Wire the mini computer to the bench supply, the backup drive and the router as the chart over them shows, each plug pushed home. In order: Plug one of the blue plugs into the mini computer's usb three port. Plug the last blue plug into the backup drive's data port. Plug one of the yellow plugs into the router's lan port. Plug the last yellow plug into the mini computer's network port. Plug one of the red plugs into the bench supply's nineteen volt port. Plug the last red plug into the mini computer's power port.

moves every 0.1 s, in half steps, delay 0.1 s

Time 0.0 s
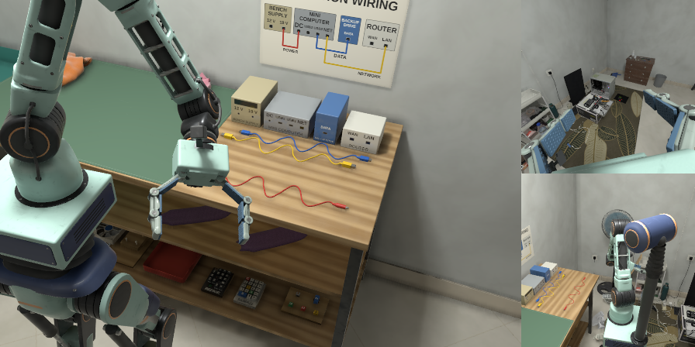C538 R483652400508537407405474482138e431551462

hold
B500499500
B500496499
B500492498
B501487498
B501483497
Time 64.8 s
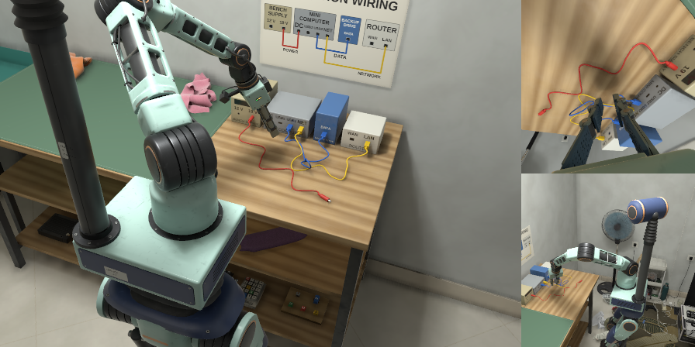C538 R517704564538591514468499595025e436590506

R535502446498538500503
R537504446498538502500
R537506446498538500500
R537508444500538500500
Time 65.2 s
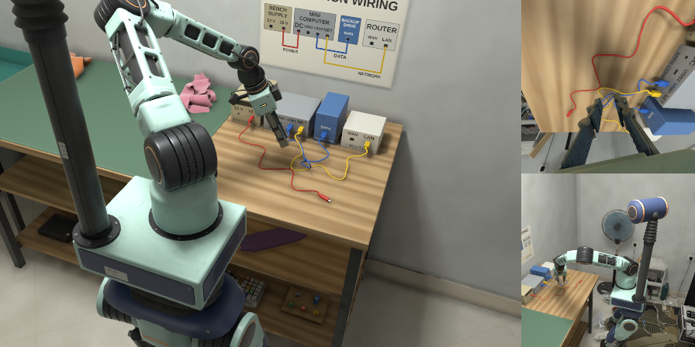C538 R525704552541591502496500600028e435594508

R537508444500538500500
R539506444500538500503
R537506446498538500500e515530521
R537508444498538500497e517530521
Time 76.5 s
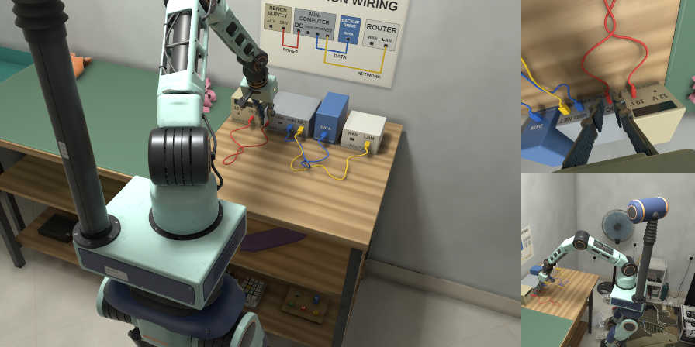C538 R512711594515591538407500538020e470587512

R479424449e469434448
R477426445500500500525e467436442
R478426441
R479432445498502502511
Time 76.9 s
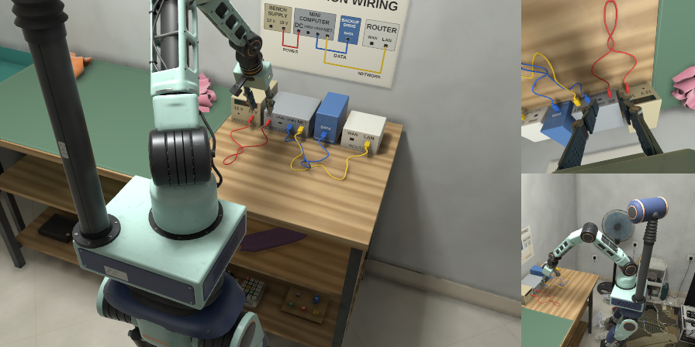C538 R507694583516591538407500537048e464572501

R481440453
R484454463498500500506
R490468473
R495482484
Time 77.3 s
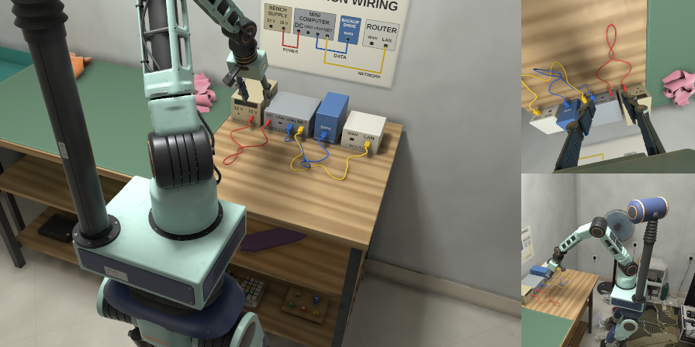C538 R504682573515591538407500538060e460562488

hold
R500500500
hold
hold
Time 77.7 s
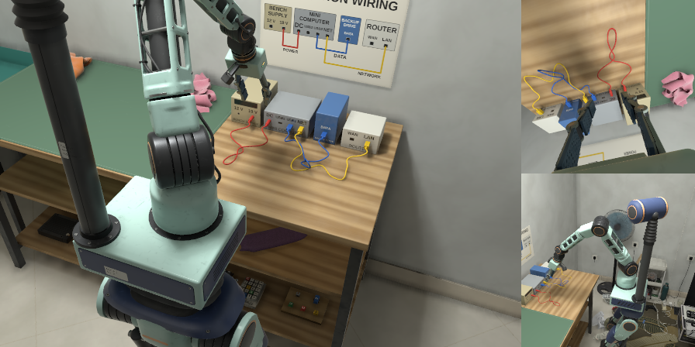C538 R503680572516591538407500538060e459560486

hold
hold
hold
hold
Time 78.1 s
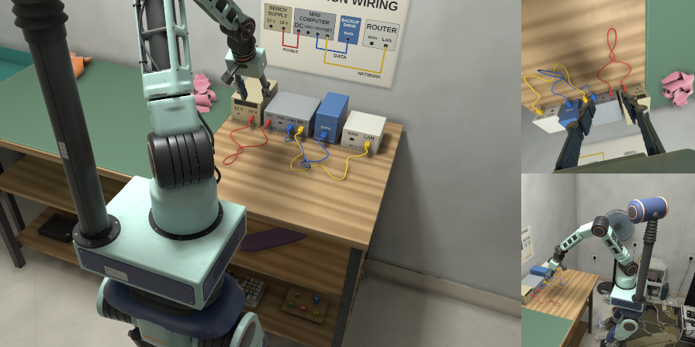C538 R503680572516591537407500538060e459560486

hold
hold
hold
hold
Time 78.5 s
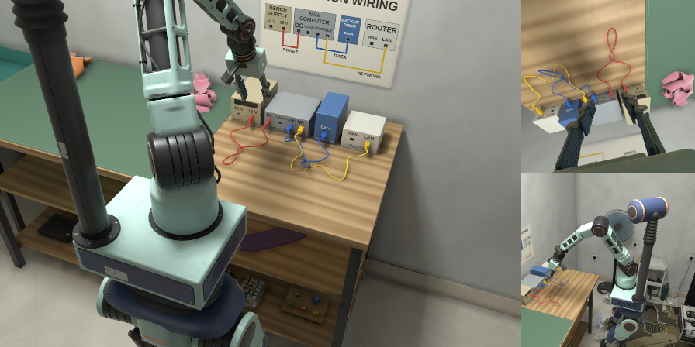C538 R503680572516591537407500538060e459560486

done
